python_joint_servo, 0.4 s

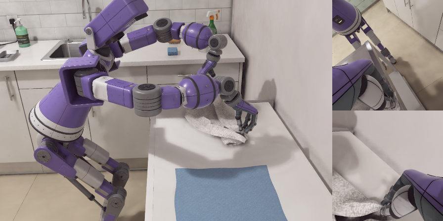R joints 126 47 -94 76 79 -55 24, 678 -253 52, -2 0 -100, 98 18 -2, 0, tips 16 37 126, 21 52 126, 3 49 126, -13 47 122. L joints 141 15 -115 59 -55 95 39, 594 105 84, 37 0 -93, 93 0 37, 2, tips 14 -32 126, 19 -48 125, 3 -49 126, -13 -46 122. Torso joints 339. Camera 375 -1399 712, 0 89 -45, 100 -2 -3
right.servo_j([2.196, 0.821, -1.647, 1.333, 1.379, -0.957, 0.413])
right.gripper.move(0.000)
right.move_thumb(0.016, 0.037, 0.126)
right.move_index(0.021, 0.052, 0.126)
right.move_middle(0.003, 0.049, 0.126)
right.move_ring(-0.013, 0.047, 0.122)
left.servo_j([2.459, 0.262, -2.013, 1.037, -0.959, 1.651, 0.673])
left.gripper.move(0.002)
left.move_thumb(0.014, -0.032, 0.126)
left.move_index(0.019, -0.048, 0.125)
left.move_middle(0.003, -0.049, 0.126)
left.move_ring(-0.013, -0.046, 0.122)
torso.move(0.339)

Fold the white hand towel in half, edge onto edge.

right.servo_j([2.219, 0.828, -1.634, 1.346, 1.388, -0.990, 0.410])
right.move_thumb(0.017, 0.060, 0.117)
right.move_index(0.020, 0.039, 0.121)
right.move_middle(0.004, 0.042, 0.123)
right.move_ring(-0.013, 0.048, 0.122)
left.servo_j([2.460, 0.263, -2.012, 1.039, -0.959, 1.650, 0.674])
left.gripper.move(0.000)
left.move_thumb(0.017, -0.057, 0.118)
left.move_index(0.020, -0.036, 0.120)
left.move_middle(0.005, -0.041, 0.122)
